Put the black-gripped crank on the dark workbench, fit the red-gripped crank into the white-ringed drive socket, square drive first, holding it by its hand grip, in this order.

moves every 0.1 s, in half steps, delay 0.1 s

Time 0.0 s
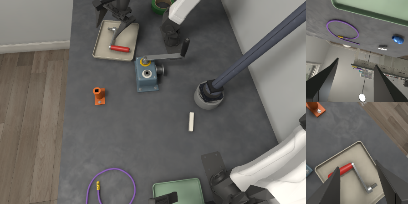C566 R458630383452585478419466548075 L500632231424565503508515401075

hold
L491496511498508501500
L477490530498522504497
L461484564496542508500
L445476602494564509500
L437468637492580513500
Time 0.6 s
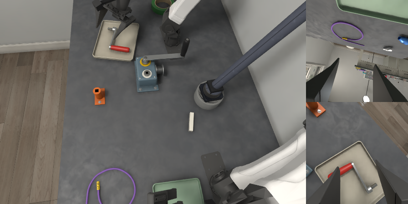C566 R458630383452585478419466548075 L498632236425565510500515401072

L436460664491590516497
L445456680492592520500
L461460686492590520500
L480466685495582518500
L498472682496574515497
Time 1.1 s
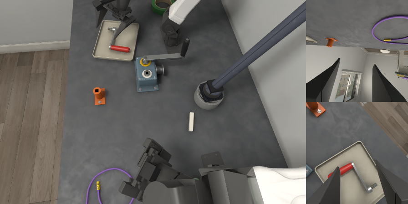C566 R458630383452585478419466548075 L493629265438563547449513415069

L514474681498568514500
L530474682499566513500
L542472683502564513500
L552470683505562514497
L562468683508560514500
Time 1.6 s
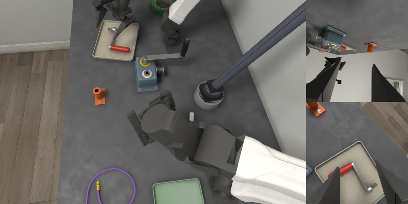C566 R458630383452585478419466548075 L500628296463562569417510446063

L569464683509558516500
L577462680513556518500
L580460678515554519497
L587460673518550519500
L589458669519546521500
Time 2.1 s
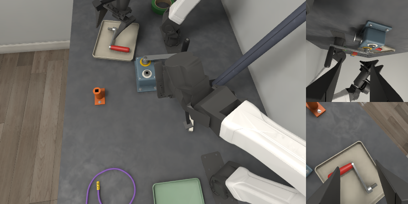C566 R458630383452585478419466548075 L517626324489559580402507481060

L584458651520538518500
L569460630519530516500
L546464597516518513500
L521468566514510510500
L504474541
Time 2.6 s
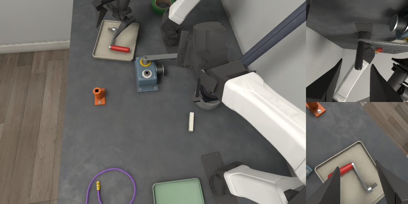C566 R458630383452585478419466548075 L532623345505554584400501505060

hold
L491482519508496504496
L492484523508498501500
L493488529509500499495
L489498540509502496500
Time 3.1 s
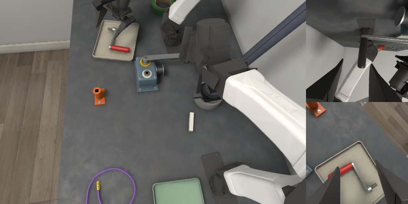C566 R458630383452585478419466548075 L533622347505552585400500506052

L481508553508500494500
L474516564510500493500
L468520573511498492500
L467516572
L470508565514498495500
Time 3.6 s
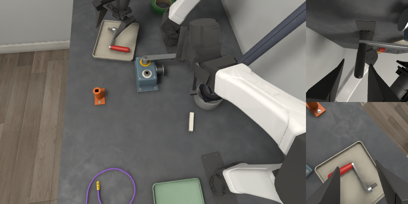C566 R458630383452585478419466548075 L531628353506552585400503505052

L478498552
L484486540513500498500
hold
L491478526
hold
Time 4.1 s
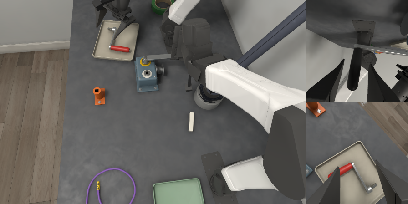C566 R458630383452585478419466548075 L528631358506550586400505504052

L491484519507500500460
L493486517506500498460
L491486516506500498464
L489488515506498501500
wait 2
L487456516512500504500
L488426518519502506500
L490406517520502508500
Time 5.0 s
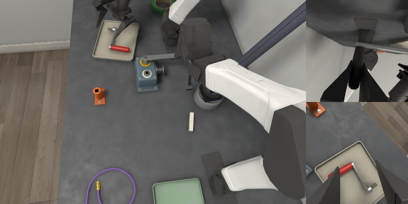C566 R458630383452585478419466548075 L529630359507549587400506505021

L490388517
L490370517
L490358514
L492358513
L492370513
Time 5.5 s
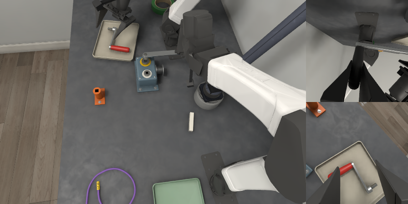C566 R458630383452585478419466548075 L528623359508549587400507505021

L492390513
hold
L494428509
hold
L491436509518502512500
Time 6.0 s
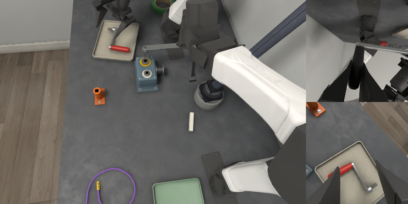C566 R458630383452585478419466548075 L528617359507549587400506505021

L477436502513498522500
L458442488505494535500
L436454461491492553500
L415466435477492568500
L403478409461494576500
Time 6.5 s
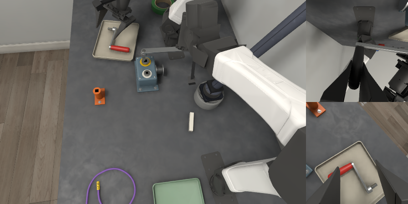C566 R458630383452585478419466548075 L526618356504554584400501504021

L396490390447498581500
L395510374432502577500
L398528364419508573500
L405532357411514565500
L410530353406518558500
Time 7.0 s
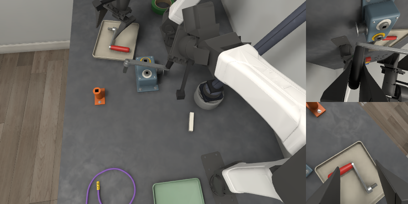C566 R458630383452585478419466548075 L514625339483575563405471509021

L415528354402522552500
L421526355399526544500
L430528351395530534500
L437528347393534526500
L443524349392536517500
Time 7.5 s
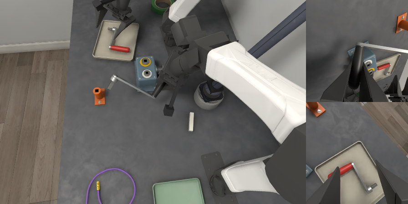C566 R458630383452585478419466548075 L505634316471593523414465536021

L449522353392538510500
L455522358393540501500
L460524362395540493500
L466530370399538485500
L471536381408534484500
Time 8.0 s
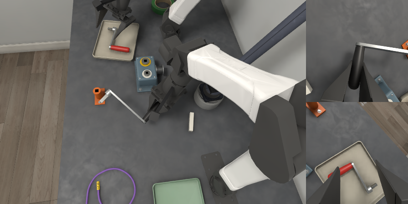C566 R458630383452585478419466548075 L499641296472594480423491563021

L471548413429528489500
L471558445452522497500
L471560469
L469556487
L469544497
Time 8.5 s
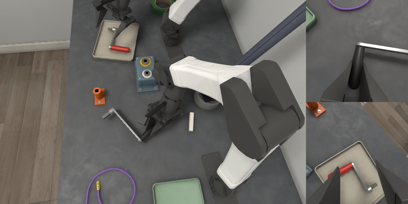C566 R458630383452585478419466548075 L498651284479586453432522570021

L471530501
hold
L477504499496504515500
L479504498
hold
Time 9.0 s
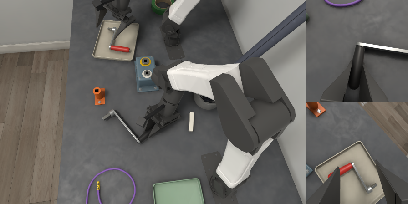C566 R458630383452585478419466548075 L497656284477585453434522572021

hold
L483504497496502512521
hold
hold
hold
hold
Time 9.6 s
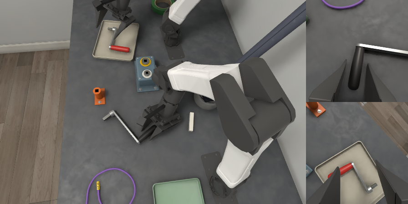C566 R458630383452585478419466548075 L496655284474584452434521572042

L494508495497500502500
hold
hold
R504504499512490504497 L500476493498500497500
R509510499525480507494 L504444495498500494518
R515518494541462510500 L507400500500500497500
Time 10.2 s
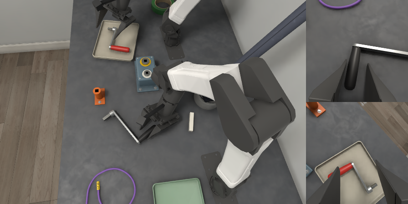C566 R458630383452585478419466548072 L495655285472584453433518572042

R523528491558444513497 L507360507506500501500
R529534492571430514500 L506344515511500505500
R533540494579420515497 L511354512509500506500
R535542498584416515500 L517394500
R536542502585412514497 L520436493
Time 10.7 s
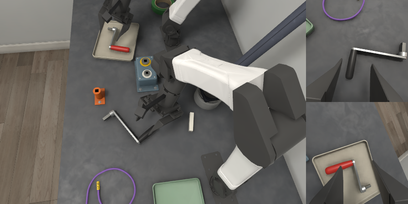C566 R461633380452586486413454518063 L494638287470585457433514573060

R533538506585410514500
R533534509584408512497
R531530513584408512500
R531526513583406510497
R529522514583406510500
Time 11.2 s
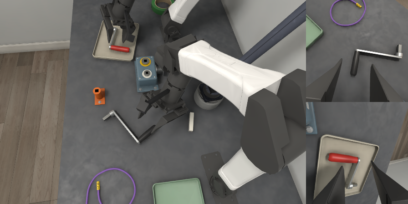C566 R467638378450587498421454459057 L496632285471584454434517573060

R528518515583406510500
R527516518582406509500
R528514522579408505500
R524512524573420503500
R520508525563434503497
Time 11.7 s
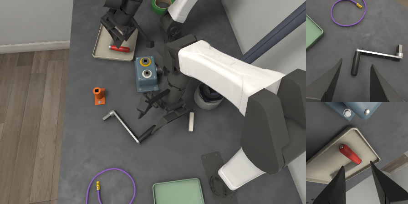C566 R472641377446584506455477414054 L496632285471584454434517573060

R514506524547452501497
hold
hold
hold
hold
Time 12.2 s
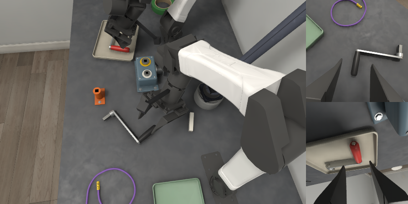C566 R474641379442581511481499402051 L496632285471584454434517573060

hold
hold
hold
R498522504502498499494
R488536501498500501493
R473554499493502505500
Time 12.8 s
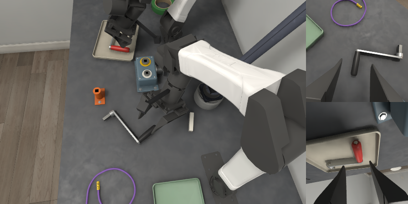C566 R474641380442581511482501402045 L496632285471584454434517573060

R460568499491504511500
R458572500
R462568495490502514500
R468554493
R473538489
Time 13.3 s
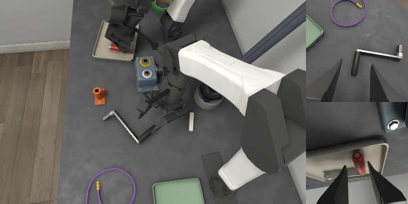C566 R472651381442581512479500402044 L496632285471584454434517573060

R480528492
hold
hold
R512528504501496492460
R516530506501498492460
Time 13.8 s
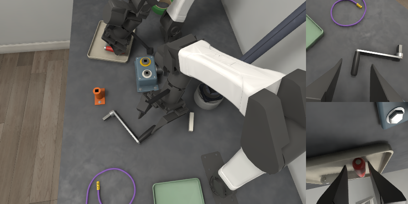C566 R466653380435575509479494402044 L496632285471584454434517573060

R518530505500498490469
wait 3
R500490500500498500500
R483452497497500510500
R480420489491502511500
R480388478479506512500
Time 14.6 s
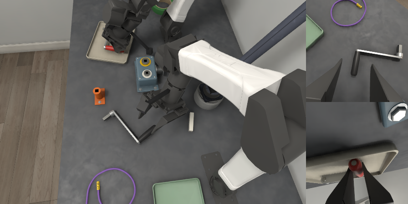C566 R465652380434575510479494402021 L496632285471584454434517573060

R475358457461512515500
R473340436443518516500
R485346423427522507500
R501362414417524497500
R512382409411526484500
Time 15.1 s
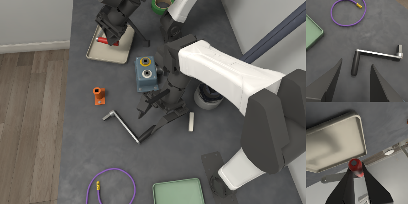C566 R462632372430571498476473407021 L496632285471584454434517573060

R517396405408526474500
R518400404407526465500
R520400406408526459500
R522402406409526454500
R526404408412526447500
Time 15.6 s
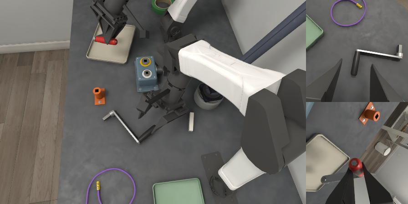C566 R464618359438574474460441430021 L496632285471584454434517573060

R531408412414526440500
R534412415418524435500
R539420416424522429500
R546430416429518423500
R550440421434516417500
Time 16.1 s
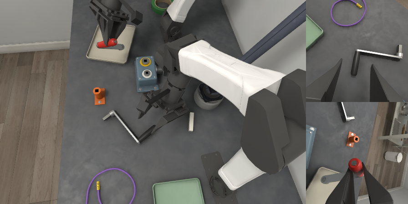C566 R468608347456575451434436461021 L496632285471584454434517573060

R552452427440516410500
R555472435448516405500
R558488440457514403500
R555492449465510412500
R546492458472508425500
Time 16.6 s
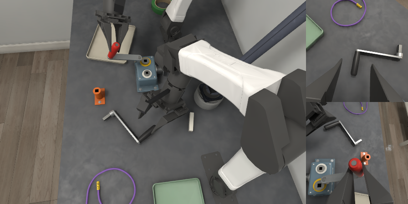C566 R475607338484575435408464482021 L496632285471584454434517573060

R537488469478506444500
hold
hold
hold
R508486490485502493500
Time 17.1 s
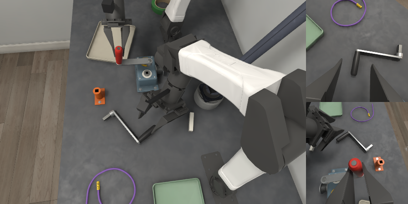C566 R478607335498572431402485487021 L496632285471584454434517573060

R503486493483504500500
R500492493481506501500
R497496495481508504500
R495490493481508504500
hold
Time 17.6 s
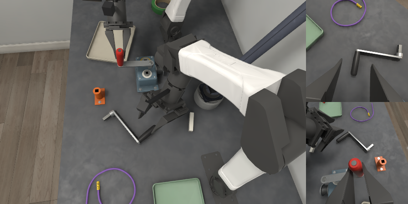C566 R479609335497571429401486491021 L496632285471584454434517573060

hold
hold
R495482496490500510500
R491490501493498515500
R490494502495496518500
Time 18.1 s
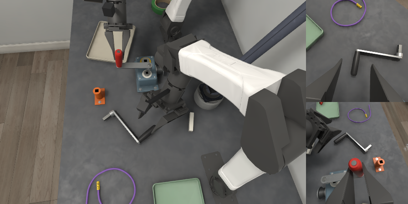C566 R478610335494569428401484493021 L496632285471584454434517573060

R488496504495496518500
R488494501495496518500
R490494500
hold
hold
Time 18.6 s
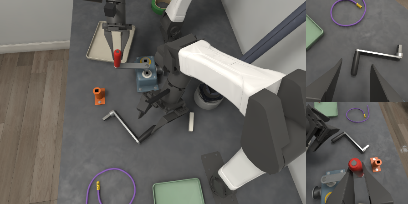C566 R476611335492569428402479492021 L496632285471584454434517573060

R494502499498500504500
R494512499498500501500
R496522498502498499500
R500526497
R504522495499498498500
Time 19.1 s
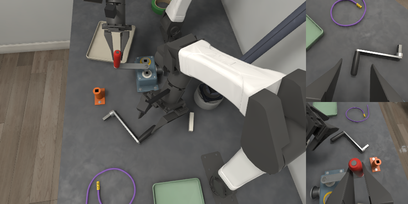C566 R476612335491569428403479491021 L496632285471584454434517573060

R507514493496500498500
R505512494489498495500
R503518498487496492500
R498520501485494489500
R495524506482494485500
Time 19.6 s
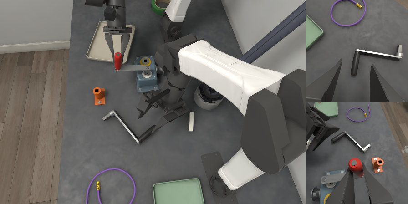C566 R477614335493568427402482492021 L496632285471584454434517573060

R492526506483494483500
R493526507482494481500
R494526509483494483500
R498526511485494481500
R501524512485494481500
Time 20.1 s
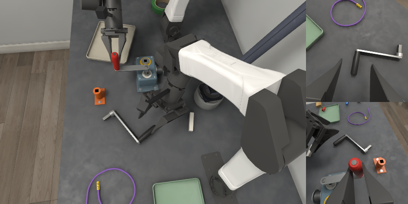C566 R475617337500562422401492493021 L496632285471584454434517573060

R507522510487494482500
hold
hold
hold
R510510503
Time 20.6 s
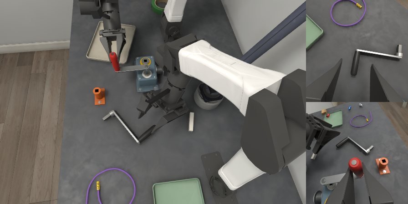C566 R474619338506558418400499492021 L496632285471584454434517573060

hold
R511504505499498498500
R512498506498498501500
R513498508
hold
R510506503500500500500
R503514498
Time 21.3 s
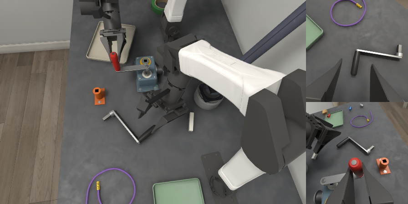C566 R474618338506557418400499492021 L496632285471584454434517573060

R500520497502500499500
R498522497503502500500
R494522499
R494520499
hold
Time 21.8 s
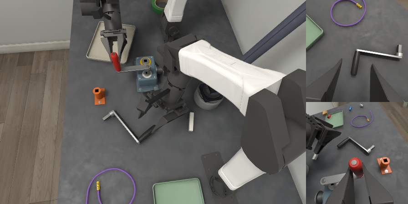C566 R475619338507557418400501493021 L496632285471584454434517573060

hold
R491518504
R487518509505502507500
R485520510503504505500
R485520510
R484520511503504505500
R484520511505506507500
R484520511
